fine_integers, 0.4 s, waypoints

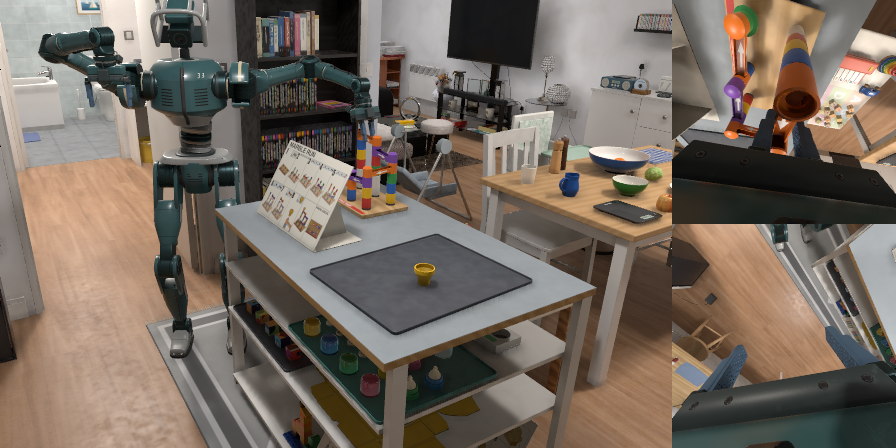R 443 -187 431, 0 0 -100, 0 100 0, 110. L 197 713 242, 31 14 -94, -41 91 1, 24. Base. Camera 2404 376 779, -92 9 -38, 9 100 1
44266,-18713,43112,12,31412,7,11000,19656,71314,24240,-5851,27402,1112,2437,0,0,0

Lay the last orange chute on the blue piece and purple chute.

44267,-18715,43109,13,31413,6,11000,19644,71323,24128,-5843,27369,1124,4837,5,-13,1
